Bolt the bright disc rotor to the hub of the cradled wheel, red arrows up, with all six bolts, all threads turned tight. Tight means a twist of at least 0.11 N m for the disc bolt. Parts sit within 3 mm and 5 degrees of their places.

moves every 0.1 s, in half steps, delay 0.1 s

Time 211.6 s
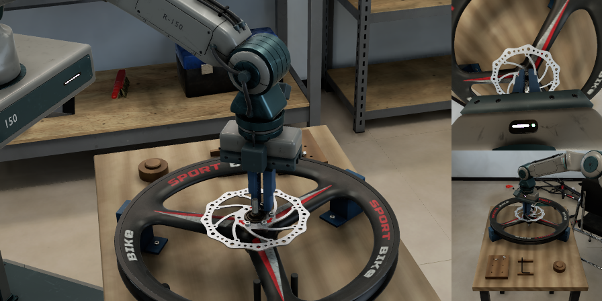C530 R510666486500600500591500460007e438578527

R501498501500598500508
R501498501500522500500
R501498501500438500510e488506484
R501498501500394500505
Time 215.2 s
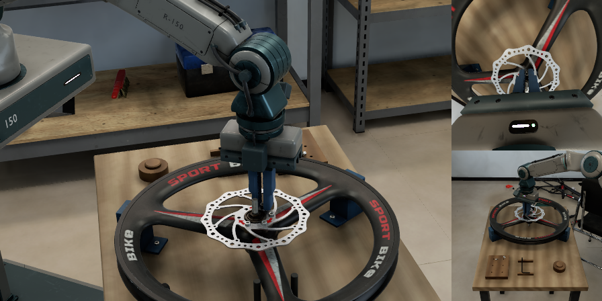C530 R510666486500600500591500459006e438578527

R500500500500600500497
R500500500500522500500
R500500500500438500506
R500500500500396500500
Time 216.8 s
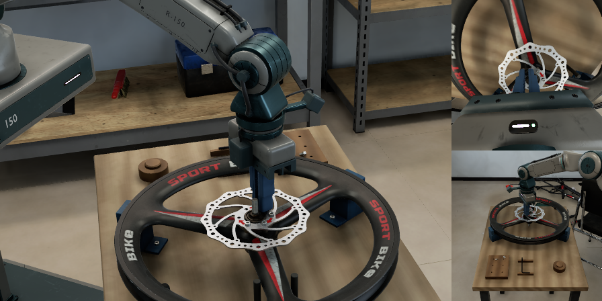C530 R510666486500600500555500416007e439578529

R499500501500386500500
R500500500500386500500
R500500500500394500500
R500500500500432500500
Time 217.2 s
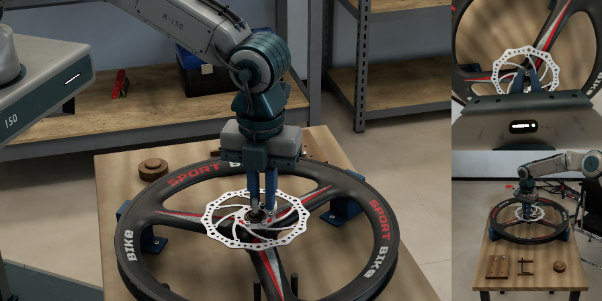C530 R510666486500600500598500480013e437579526

R500500500500474500500
hold
hold
R500500500500546500496
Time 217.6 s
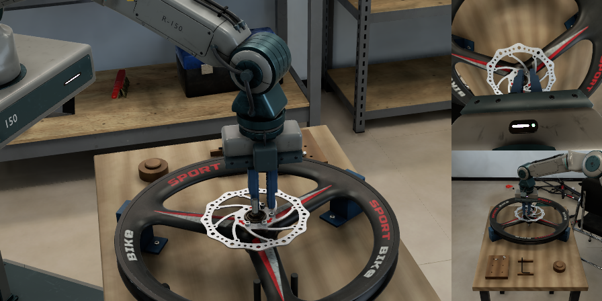C530 R510666486500600500599500511013e436580525

R500500500500592500487
R501498501500612500500
R501498501500612500500
R501498501500614500500
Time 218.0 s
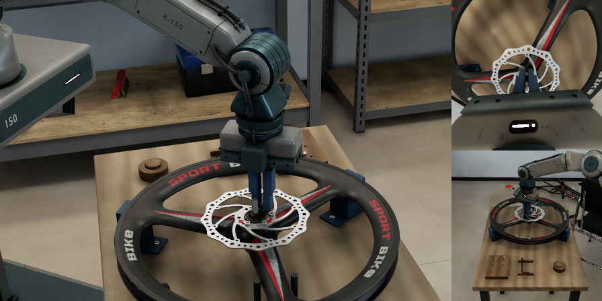C530 R510666486500600500591500459006e438578527

R501498501500598500497
R500498500500522500500
R500498500500438500506
R500498500500394500500
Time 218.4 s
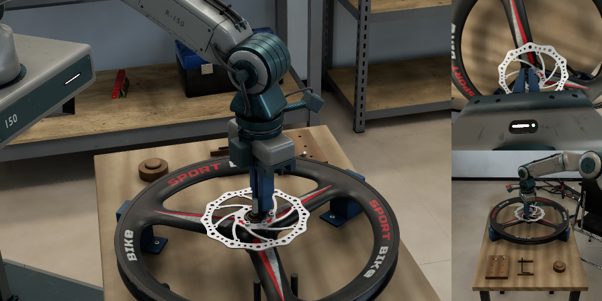C530 R510666486500600500555500417006e439577529

R500502500500386500500
R499502499500386500500
R500500500500402500497
R500498500500478500500
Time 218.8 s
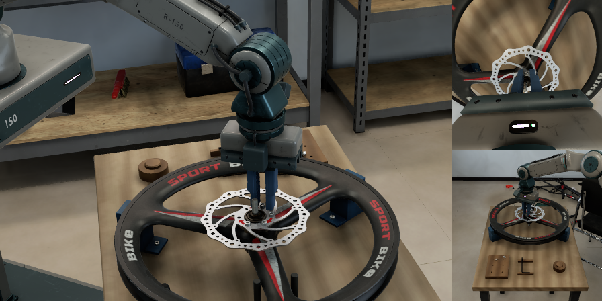C530 R510666486500600500598500481012e437579526

R500500500500562500491
R500500500500604500500
R500500500500614500500
R500500500500614500500
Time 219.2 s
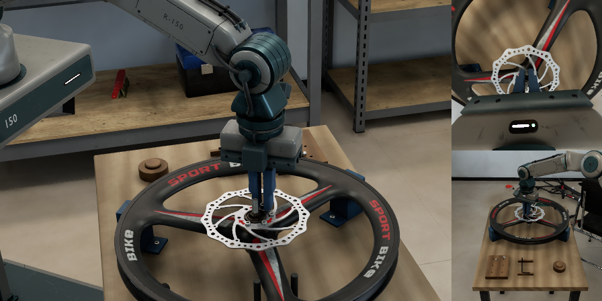C530 R510666486500600500592500460007e438578527

R500500500500598500497
R500500500500522500500
R500500500500438500506
R500500500500396500500
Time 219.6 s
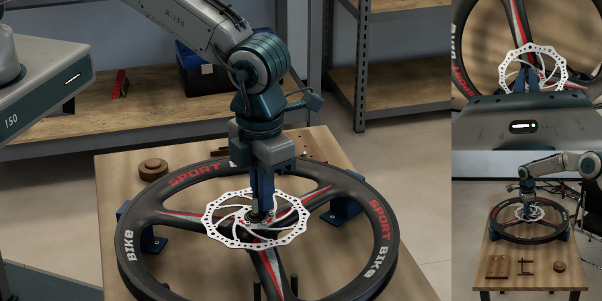C530 R510666486500600500555500417007e440577530

R500500500499388499500
R500500500499386499500e481508476
R499500501500400500496
R499500499500478500500
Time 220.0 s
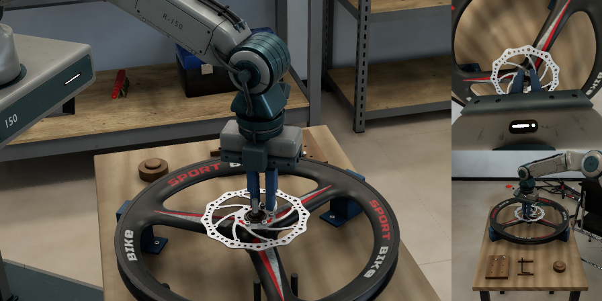C530 R510666486500600500598500480013e437579526

R500500500500562500491
R500498500500606500500
R500498500500614500500
R500498500500614500500
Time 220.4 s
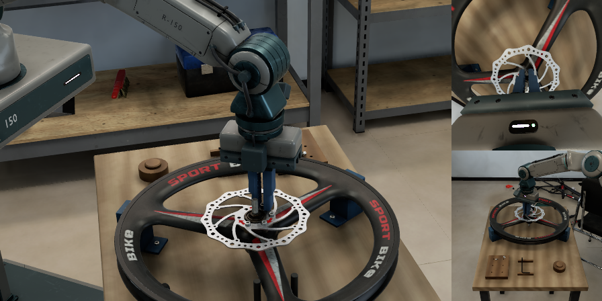C530 R510666486500600500591500459007e437578526

R500498500501598501509
R500498500501522501500
R500498500500438500510
R500498500499394499505
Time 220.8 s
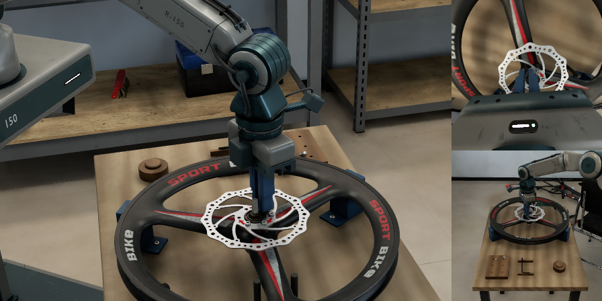C530 R510666486500600500555500417007e439578529

R499502501500386500500
R501502501500386500500
R500500500500402500497
R499498499499478499500
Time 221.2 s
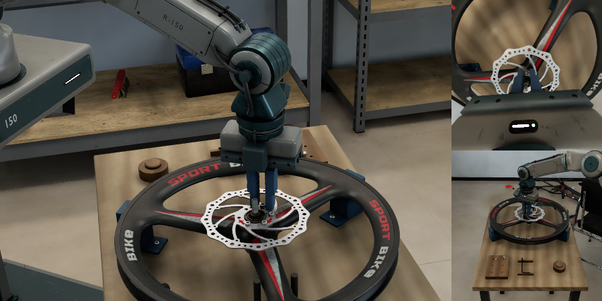C530 R510666486500600500598500481012e437579526

R500500500500562500491
R501500501500606500500
R501500501500614500500
R501500501500614500500
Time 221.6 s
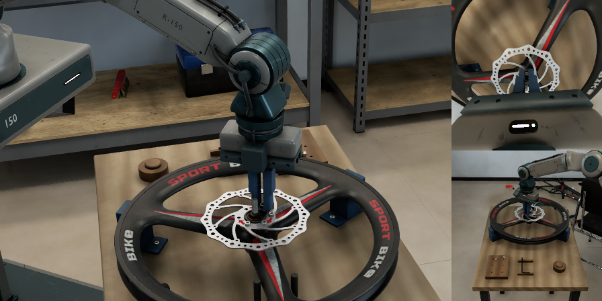C530 R510666486500600500591500459007e437578527

R501500501500598500497
R500500500500522500500
R500500500500438500505
R500500500500394500500
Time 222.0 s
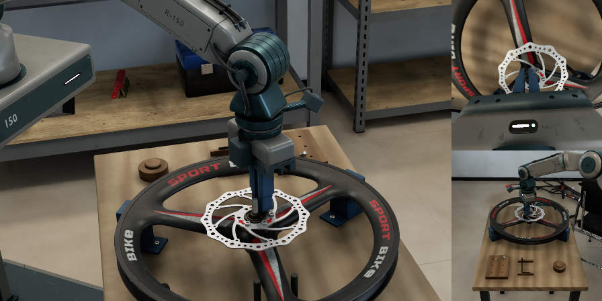C530 R509666486500600500555500416007e439577529

R500500500500386500500
R500500500500386500500
R500500500500402500497
R499498499500478500500
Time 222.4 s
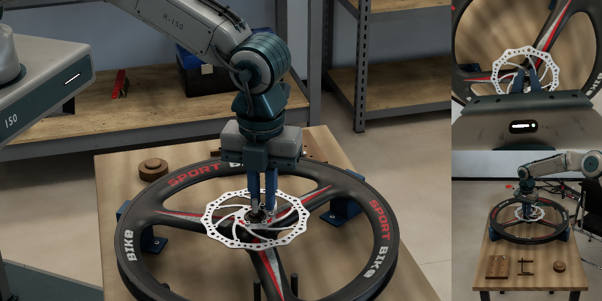C530 R510666486500600500598500481012e437579526

R500498500500562500492
R500500500500604500500
R500500500500614500500
R500500500500614500500
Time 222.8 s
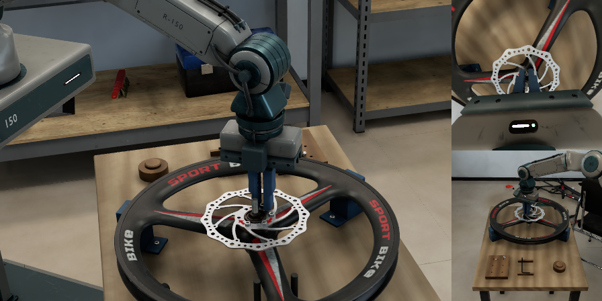C530 R510666486500600500592500460007e437578527

R500500500500598500509
R500500500500522500500
R500500500500438500510
R500500500500396500505
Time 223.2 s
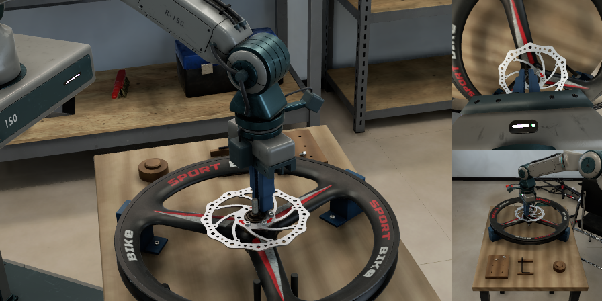C530 R510666486501600500555500417007e439577529

R500500500500388500500
R500500500500386500500
R500500500500394500500
R499498499499432499500
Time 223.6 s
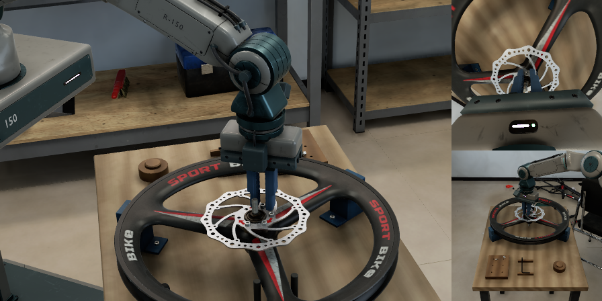C530 R510666486500600500598500480012e437579526

hold
R500500500500496500500
R500500500
hold
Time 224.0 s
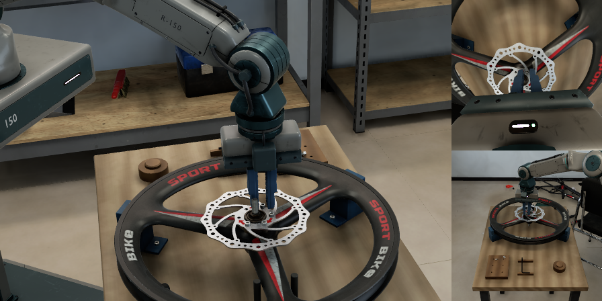C530 R510666486500600500599500511012e436579525

R499500501500508500497
R500500500500546500500e500500500
R501500501500588500491
R500500500500608500500
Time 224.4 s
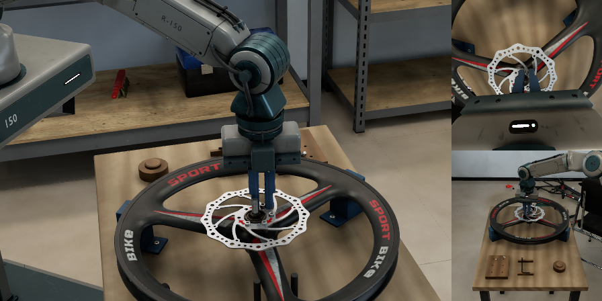C530 R510666486500600500600500498009e436579525

R500500500500612500500
R500500500500614500500
R500500500500598500497
R500500500500522500500
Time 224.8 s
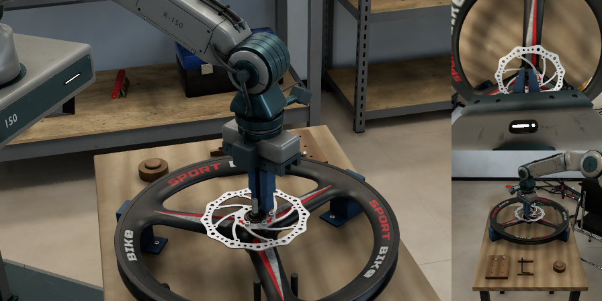C530 R510666486500600500567500426007e438577528

R500500500500438500505
R500500500500396500500
R500500500500388500500
R500500500500386500500
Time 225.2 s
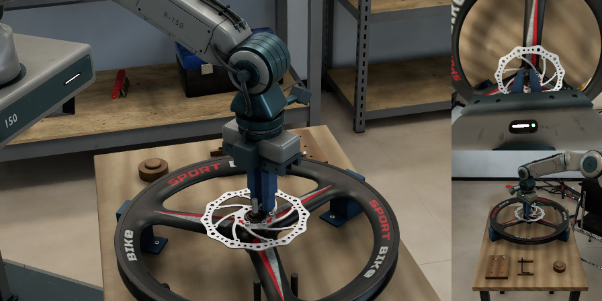C530 R510666486500600500582500443012e438578527

R500500500500400500497
R500500500500478500500
R500500500500562500492
R500498500500604500500
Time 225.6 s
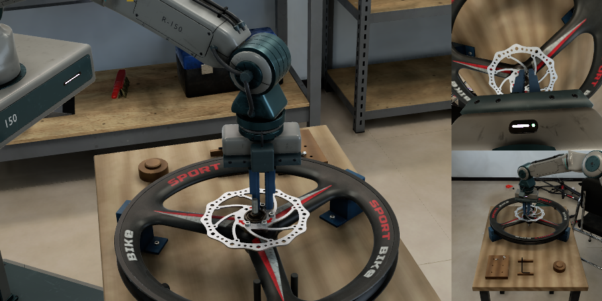C530 R510666486500600500600500496008e436580525

R500498500500612500500
R501498501500614500500
R501498501500600500509
R501498501500522500500
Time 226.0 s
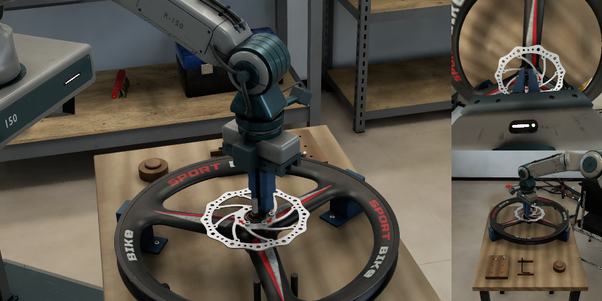C530 R510666486500600500568500426007e439578528

R500498500500438500510
R500498500500394500505
R499502499500386500500
R501502501500386500500
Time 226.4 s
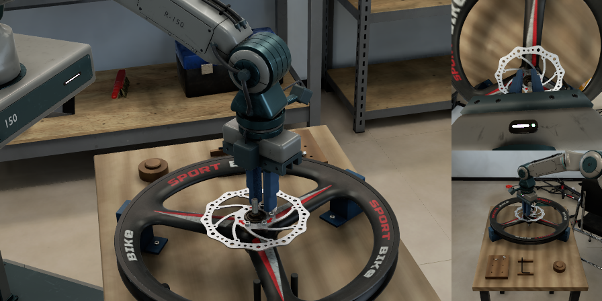C530 R510665486500600500582500443015e438578527

R500500500499402499497
R499498499499478499500
R500498500500562500491
R501500501501606501500
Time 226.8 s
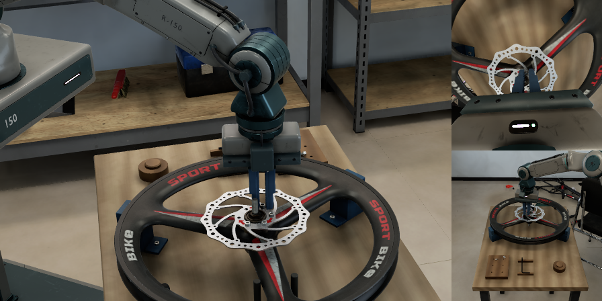C530 R510666486500600499600500496009e436579525

R501500501500614500500
R501500501500614500500
R501500501500598500500
R501500501500522500500
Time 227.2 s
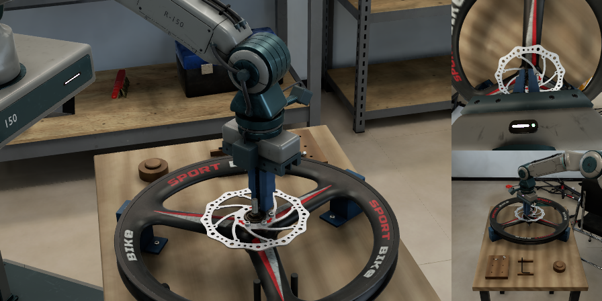C530 R509666486500600500567500426006e439577529

R501500501500438500510
R500500500501394499506
R500502500501386499500
R499502499500386500500
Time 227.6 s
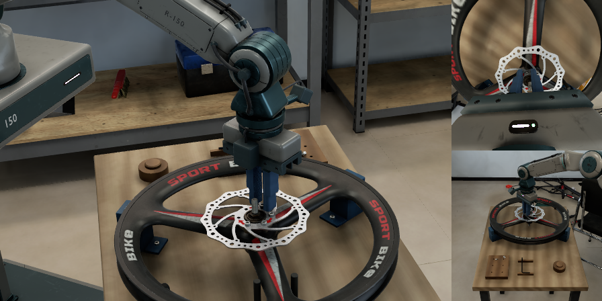C530 R510665486500600500582500443012e438578528

R500500500499402499497
R500498500499478499500
R500498500500560500491
R500500500501604501500e509498510
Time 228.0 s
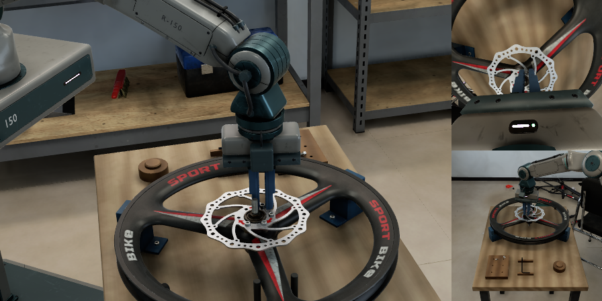C530 R510666486500600500600500496008e436579525

R500500500500614500500
R500500500500614500500
R500500500500598500497
R500500500500522500500
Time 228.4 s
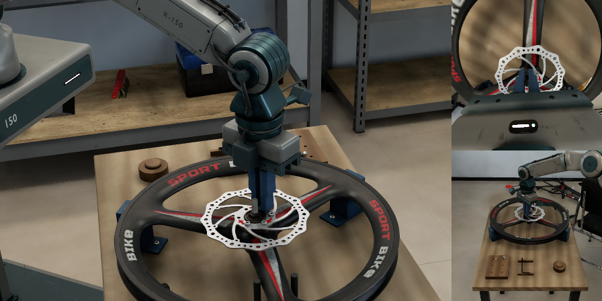C530 R510666486500600500568500426007e438577528

R500500500500440500506
R500500500500396500500
R500500500500386500500
R500500500500386500500
